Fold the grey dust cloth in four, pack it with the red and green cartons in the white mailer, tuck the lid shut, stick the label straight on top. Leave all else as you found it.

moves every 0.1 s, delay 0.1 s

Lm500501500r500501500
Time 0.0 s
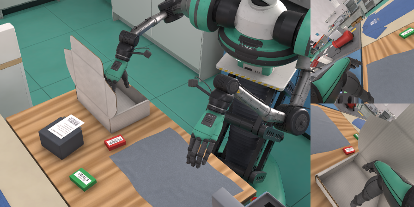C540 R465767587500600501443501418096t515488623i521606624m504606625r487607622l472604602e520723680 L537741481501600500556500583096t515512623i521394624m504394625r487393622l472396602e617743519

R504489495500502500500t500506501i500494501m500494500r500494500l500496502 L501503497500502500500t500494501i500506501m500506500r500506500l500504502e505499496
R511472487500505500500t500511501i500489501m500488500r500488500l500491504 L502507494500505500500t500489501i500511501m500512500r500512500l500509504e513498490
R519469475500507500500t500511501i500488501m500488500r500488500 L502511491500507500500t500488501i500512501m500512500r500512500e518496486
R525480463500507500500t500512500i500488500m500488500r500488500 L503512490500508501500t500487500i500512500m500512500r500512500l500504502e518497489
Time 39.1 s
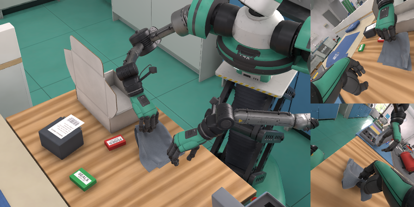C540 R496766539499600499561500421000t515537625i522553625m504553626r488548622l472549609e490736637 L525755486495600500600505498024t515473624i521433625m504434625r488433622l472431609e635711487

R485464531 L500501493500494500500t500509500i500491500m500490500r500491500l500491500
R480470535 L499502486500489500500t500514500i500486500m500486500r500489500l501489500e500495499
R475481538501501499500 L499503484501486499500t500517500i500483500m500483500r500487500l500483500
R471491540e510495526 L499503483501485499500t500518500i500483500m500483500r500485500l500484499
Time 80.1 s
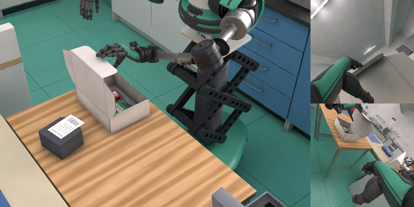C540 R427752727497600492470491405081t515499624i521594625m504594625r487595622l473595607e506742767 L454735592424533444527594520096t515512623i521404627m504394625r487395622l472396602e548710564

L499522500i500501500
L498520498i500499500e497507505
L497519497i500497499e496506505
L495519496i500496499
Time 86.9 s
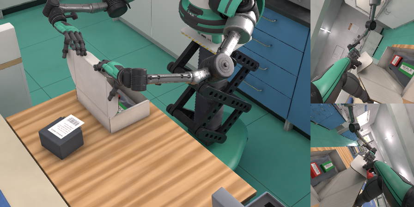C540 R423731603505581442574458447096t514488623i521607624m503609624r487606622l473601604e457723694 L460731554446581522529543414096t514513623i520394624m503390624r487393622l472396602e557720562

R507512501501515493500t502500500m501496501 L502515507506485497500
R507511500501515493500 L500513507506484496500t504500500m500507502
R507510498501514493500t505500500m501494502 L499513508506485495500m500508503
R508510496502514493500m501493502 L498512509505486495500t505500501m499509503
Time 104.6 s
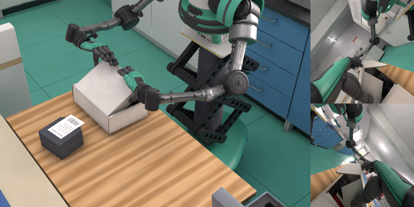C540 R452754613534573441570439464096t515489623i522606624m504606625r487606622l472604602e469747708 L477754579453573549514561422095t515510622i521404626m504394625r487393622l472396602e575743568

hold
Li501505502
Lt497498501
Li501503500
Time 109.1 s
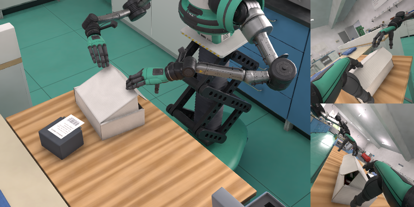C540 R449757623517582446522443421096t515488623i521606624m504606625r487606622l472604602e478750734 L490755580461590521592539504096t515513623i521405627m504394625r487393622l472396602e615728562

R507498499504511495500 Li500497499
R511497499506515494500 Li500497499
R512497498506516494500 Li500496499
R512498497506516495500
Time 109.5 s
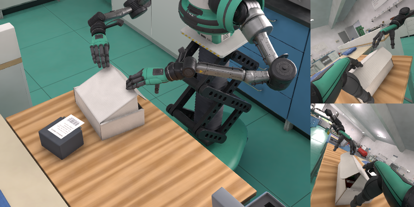C540 R452757622514585449504448415096t515488623i521606624m504606625r487606622l472604602e479749739 L490755580461590521592539504096t515513623i521403626m504394625r487393622l472396602e615728562

R511498496506516494500t500501500i500499500m500498500r500499500l500499500
R511497495506516494500t500503501i500498500r500498500l500499501
R511496493506515494500t499500500i500497501m500499500
R510495492506516494500t500504501i500497501m500496500r500496500l500498501 Lm501501501
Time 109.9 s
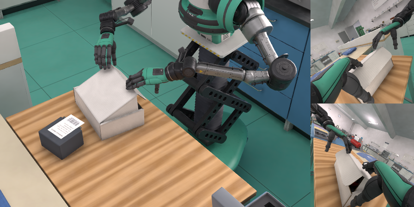C540 R456756621509588454480456412096t515489624i521604624m504605625r487605622l472603603e479747742 L490755580461590521592539504096t515513623i521402626m504393625r487393622l472396602e615728562

R508495491506516494500t500510503i500494502m500498501r500494500l500495503
R507495491506516494500t500503500i500498500m500499500r500498500l500499501
R507495490506516494500t500504500i500496500m500495500r500498500l500499501
R506495490506516495500t500502499i500497499m500496499r500496500l501497502
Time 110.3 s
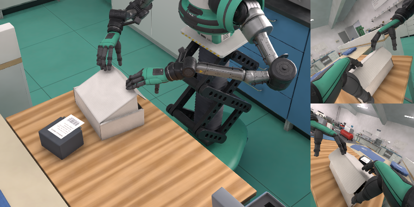C540 R460754617507591459456466417091t515496625i521599626m504602625r487600622l472601604e481752735 L490755580461590521592539504096t515512623i521402626m504393625r487393622l472396602e615728562

R505495490506516495500t500504500i500496500m500495500r500496499
R504495489506516494500t500504500i500496500m500495500r500496500l500496502 Li499498499
R504495489506516494500t500505501m500498501r500494500l500496502 Lm500502500
R503497490506516495500t500513501i500493501m500496500 Li499499500
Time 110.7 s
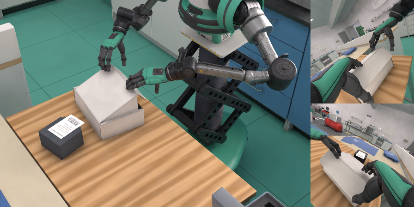C540 R462752613506594465435478428080t515500624i521594625m504596625r488596622l472595607e481756722 L490755580461590521592539504096t515512623i521402626m504393625r487393622l472396602e615728562

R501498492507516495500t500502500i500498500m500497500r500498500 Li499501501
R501499492507515494500t500500499i500497500m500495500r500496500l500496501
R501500493506515494500t500499499i500498499m500495500l500497501 Li499498499
R502503495504511496500i500497500m500495500 Li499497498
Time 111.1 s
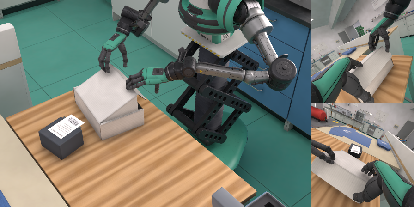C540 R463751610507596472418490444071t515504625i521590626m504591625r488590622l473590609e481757708 L490755580461590521592539504096t515512623i521403627m504393625r487393622l472396602e615728562

R502504499502505499500t500508500i500497500m500498500 Li499495498
R502503501t499500500i500499500 L500498501i499496499m501502501
Rt500499500m500499500 L500494501
R500501500 L499490500i500497499
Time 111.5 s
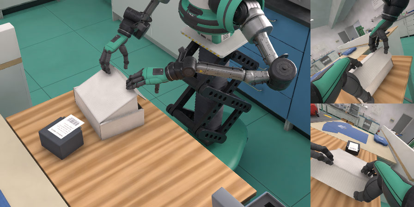C540 R463752609507596474414493450065t515508625i521587625m504589625r488588622l472590609e482757704 L490755580461590521592539503096t515512623i520399625m504394626r487393622l472396602e615728562

L497488498t500499500i501499500m500500499r500501500l500501501
Rm500498500 L495489497501497498500t500497501i501500501r500503500
L495493496502494496500t500496501i501502501
Rm499498500 L495497496502492494500t500496501m499504500r500504499l500502501
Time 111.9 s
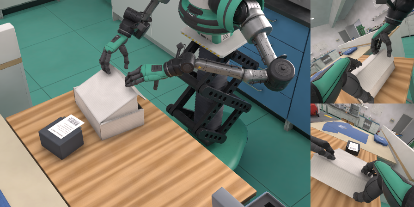C540 R463752609507596474414493450066t515507624i521587625m504588625r488588622l472590609e482757704 L489750579462590521593537507096t515511623i521397625m505395625r487396622l473397603e614728561

L495499496502491494500t500492502i500502501m499502501r500505499l500504502
Rm499498500 L495500495502490494500t500498500i500496498m500501500r500501500l500501500
L495501495503490494500t500497500i500500499m500505500r500503500l500501501
Rm500497500 L494500495503491494500t500497499i500503499m500504499r500504500l500501501
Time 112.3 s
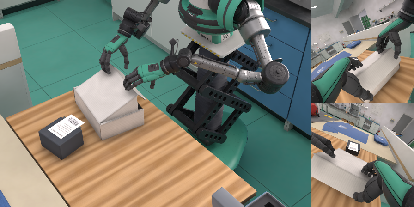C540 R463752609507596474414493450066t515507624i521587625m504588625r488588622l472590609e482757704 L487750577468593519594529521091t515505625i521399626m504397625r487399622l473400604e609731561

L494500495502491494500t500496500i500505500m500505500l500505503
L494500495502491494500t500496500i500505500m500506500r500505500l500506503
L494501495502491494500i500501500m500501500r500505500l500504502
L495501496502491494500t500491501i500505501m500502501r500505500l500504502
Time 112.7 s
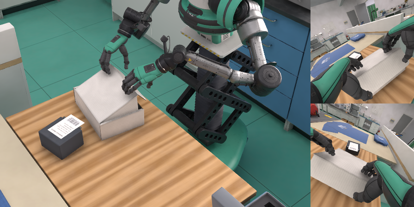C540 R463752609507596474414493450066t515507624i521587625m504588625r488588622l472590609e482757704 L485751575473594519592519534080t515501624i521405625m504405625r487405621l472405607e602734562

L495500498502491494500t500497500i500504500m500504500l500502501
L495501500502491494500t500496500i500505500r500504500l500504501
L496502501502491494500i500503500m500505500l500503501
L498502501501494496500t500501500i500499500m500501500
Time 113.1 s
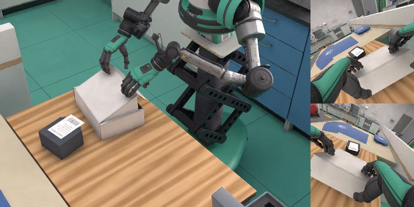C540 R463752609507596474414493450066t515507624i521587625m504587625r488588622l472590609e482757704 L483751574479596519588510547071t515495625i521410625m504408625r487410621l472409609e595736562

L500503502t500494500i500504500m500502500
R500498500 L500501500t499499500i500502500m500503500
R498495499 L499497500500500500500t500493500i500503500
R497492498m500499500 L497494499t500502500i500499500
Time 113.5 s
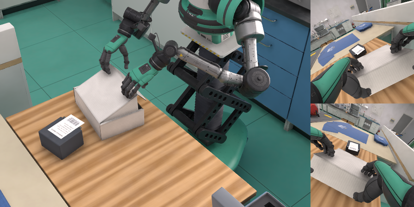C540 R463752609507596474414493450065t515507624i521587625m504586625r488588622l472590609e482757703 L483752574481596519586507550065t515492625i521413626m504411625r487412621l472410609e592737562

R496491498m500501500 L496492498i500500499
R496492498m500502500 L496492498i500500499m500501500
R496493498 L497493498i500501500
R497495498 L498495498i500500501
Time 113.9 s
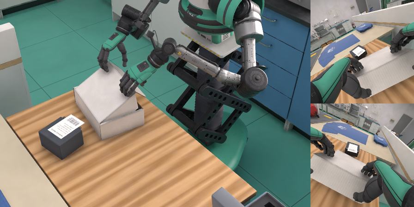C540 R461749608507596474414493450066t515506624i521587625m504587625r488588622l472590609e481756701 L481749574481596519586507550066t515494625i521413625m504412625r487412621l472410609e590736562

hold
hold
hold
R500501499497500505500r500497500l500497500 L499501501497500505500t500498500i500502500m500503500r500503500l500503500
R500503499494500510500t500507500i500497500m500498500 L498503501494500510500i500500499m500501500
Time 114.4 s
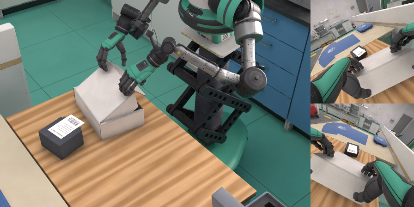C540 R461748608507596474414493450066t515506624i521587625m504587625r488588622l472590609e480755701 L481748573481596519586507550066t515494625i521413626m504413625r487412621l472410609e589736561

R500504499493500512500t500502500i500498500r500498500 L498504501493500512500t500494500i500502500m500502500r500505500l500504500
R500503498493500512500t500506500i500497500r500497500l500498500 L498504502493500512500t500493500i500503500m500502500r500503500
R499504499493501511500t501514499i500492500m500495500 L499504501494500512500t500493499i500504500m500503499l500501500
R499504499493500511500t500503500i501496500r500496500l500497500 L499504500494500511500t500493500i500505500m500504500r500503500l500502500
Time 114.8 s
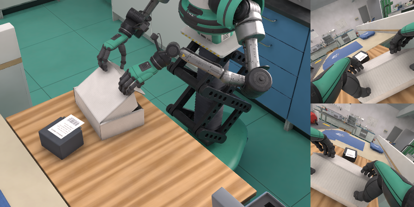C540 R460749607492594466417475451060t515510624i520585625m504586625r488585622l473586609e482757707 L479749573466593510584525548059t515489625i521415626m504415625r487416621l472415609e596739563

R499504500493500511500t500504500i500497500m500497500 L499504500494500511500t500492499i500505500m500505500e516504506
R499504500493500511500t500505500i500496500m500496500r500493500l500493500 L499504499494499511500t500495500i500504500m500505500r500501500l500504500e515505507
R499504500493500511500t500507499r500497500l500497500 L499504499494499511500t500495500i500504500m500505500r500501500l500507500e514507509
R499504499494500510500i500496500r500494500l500494500 L499504499494500511500t500495500i500504500m500505500l500507500
